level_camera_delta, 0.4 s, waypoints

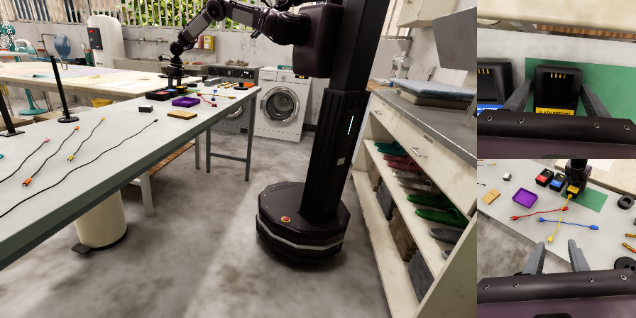R 79 -64 1373, -65 74 -20, -30 0 96, 36. L -349 225 1366, -13 99 4, 30 0 96, 76. Camera 1051, 2 43 90, 100 -6 0

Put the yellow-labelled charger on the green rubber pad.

R499500499500500500500 L500494500501500500502
